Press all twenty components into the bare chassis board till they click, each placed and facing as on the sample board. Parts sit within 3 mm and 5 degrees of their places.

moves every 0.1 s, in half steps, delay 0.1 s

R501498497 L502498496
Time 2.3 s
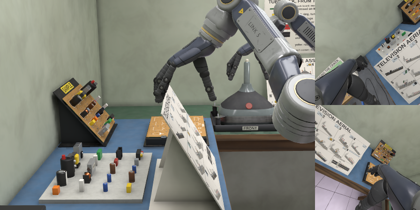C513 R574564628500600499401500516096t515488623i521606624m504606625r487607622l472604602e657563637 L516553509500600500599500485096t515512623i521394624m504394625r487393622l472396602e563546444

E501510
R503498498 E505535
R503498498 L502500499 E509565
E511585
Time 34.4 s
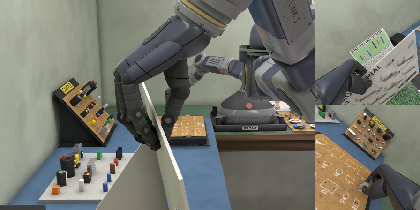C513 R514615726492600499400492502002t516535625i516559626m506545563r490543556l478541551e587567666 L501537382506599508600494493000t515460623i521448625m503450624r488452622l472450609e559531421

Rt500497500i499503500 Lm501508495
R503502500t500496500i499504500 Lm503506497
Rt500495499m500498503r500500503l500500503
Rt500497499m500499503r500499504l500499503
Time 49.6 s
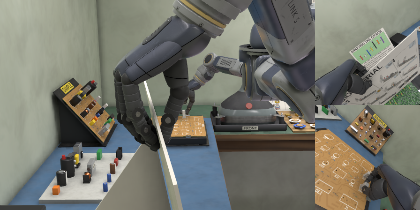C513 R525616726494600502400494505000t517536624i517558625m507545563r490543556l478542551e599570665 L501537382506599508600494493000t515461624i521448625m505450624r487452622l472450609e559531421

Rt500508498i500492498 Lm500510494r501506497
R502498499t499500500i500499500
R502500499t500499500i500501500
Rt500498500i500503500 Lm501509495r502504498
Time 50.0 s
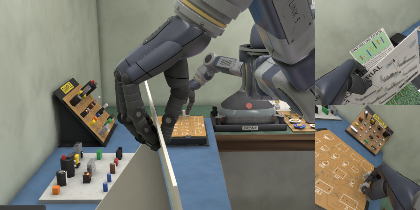C513 R525616726494600502400494505003t516534625i517559626m507545563r490543556l478542551e599570665 L501537382506599508600494493000t515461624i521448625m504450624r487453621l472450609e559531421

R501502502t500497499i500504499
Ri500503500
Ri500502500
Rt500498500m500499504r500499502l500499502
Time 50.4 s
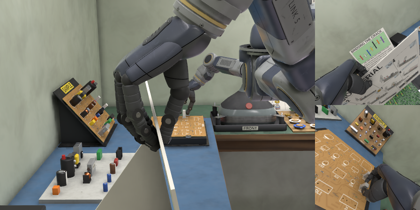C513 R525616726494600502400494505007t516531624i517562625m507545563r490543556l478542551e598570665 L500537382506599508600494493000t515461624i521448625m504450624r489452622l472450609e559531421

R504498499t499499500i499501500m500499506r500498506l500499503e505494504
R503486498m500500507r500499504l501497504
R502472499i499501500r500497504l501499505
R497456490500496500500m500501504r500498504
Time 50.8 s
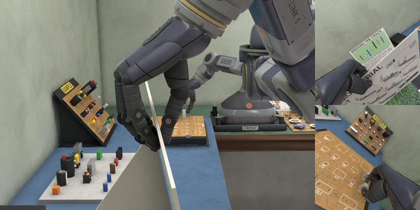C513 R525613726494600502400494505008t515530624i516564625m507544570r490541561l479539556e599569665 L501537382506599508600494493000t515461624i521448625m504450624r489452622l472450609e559531421

R492442471500492500500i499500500l500500503
R484436450500488500500
R477436430498482501500m500500502r500500502l500500502e517486503
R473444421497478500500
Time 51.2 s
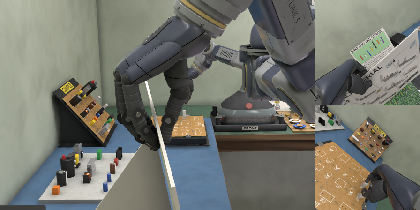C513 R521599715493600502400493495009t515530624i515564625m507544573r490539564l479539559e603566666 L501537382506599508600494493000t515461624i521448625m504450624r489452622l472450609e559531421

R472456419499478498500r500501501
R474468425500480500500m499499501r500501501
R478476435498482501500
R483486446498486501500e498500501 Lt503466482r500503498
